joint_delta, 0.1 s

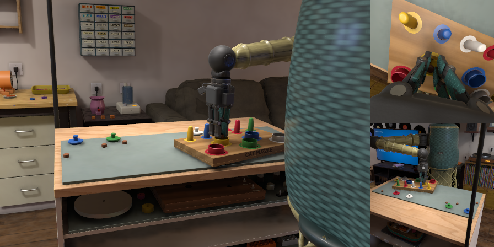R joints 92 47 81 126 86 83 -98, 581 -120 80, 0 0 -100, -6 -100 0, 17. Torso joints 617. Camera -240 675 380, 76 -61 -24, -62 -79 2

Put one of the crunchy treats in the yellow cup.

R498500498499497498499497
